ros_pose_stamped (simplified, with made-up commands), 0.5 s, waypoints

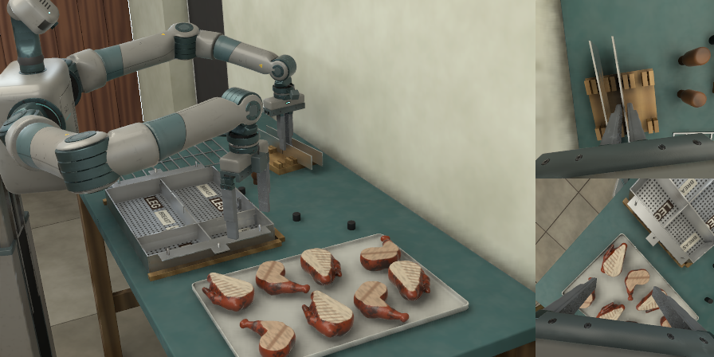R 560 -452 199, 0 0 -100, 56 83 0, 128. L 733 330 58, 0 0 -100, -90 -43 0, 12. Base. Camera 491 -1890 929, 7 91 -40, 99 -10 -5
right_pose: {position: {x: 0.5604, y: -0.4516, z: 0.1988}, orientation: {x: 0.295, y: 0.956, z: 0.000, w: 0.001}}
right_gripper: {position: 0.1280}
left_pose: {position: {x: 0.7333, y: 0.3296, z: 0.0578}, orientation: {x: -0.847, y: 0.532, z: 0.002, w: 0.000}}
left_gripper: {position: 0.0125}
base: {forward: 0.0000, left: 0.0000, turn_left: 0.000}

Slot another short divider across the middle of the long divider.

right_pose: {position: {x: 0.5605, y: -0.4514, z: 0.1988}, orientation: {x: 0.295, y: 0.956, z: 0.000, w: 0.001}}
left_pose: {position: {x: 0.7334, y: 0.3299, z: 0.0623}, orientation: {x: -0.847, y: 0.532, z: 0.000, w: -0.003}}
left_gripper: {position: 0.0005}
base: {forward: 0.0001, left: 0.0001, turn_left: 0.000}
